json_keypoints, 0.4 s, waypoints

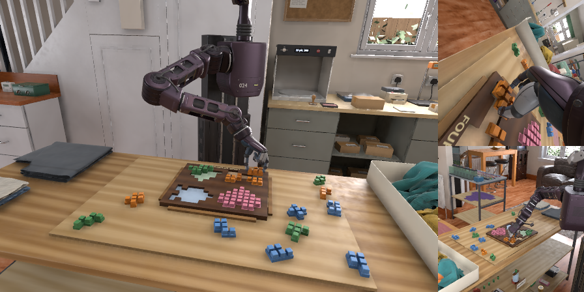R 414 -125 51, 21 -13 -97, 57 82 2, 30, tips 12 9 104, 12 66 105, 6 38 53, -9 35 47, -18 35 43. Base. Camera 1087 -582 444, -85 39 -36, 41 91 3
{"arm": {"points": [388.4, -109.4, 167.6, 399.4, -145.2, 50.9, 428.0, -104.4, 51.6], "thumb": [12.2, 9.2, 104.4], "index": [12.3, 65.8, 105.4], "middle": [5.7, 37.6, 53.1], "ring": [-8.8, 35.0, 47.0], "little": [-18.3, 34.9, 42.8]}, "base": [0.0, 0.0, 0.000]}

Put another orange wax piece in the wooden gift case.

{"arm": {"points": [388.6, -109.4, 156.6, 404.0, -138.8, 40.0, 423.8, -110.5, 40.6], "thumb": [13.4, 21.8, 102.8], "index": [13.7, 52.5, 103.5], "middle": [5.7, 37.6, 53.0], "ring": [-9.0, 35.2, 46.8], "little": [-17.7, 34.1, 43.3]}, "base": [0.1, 0.1, 0.000]}
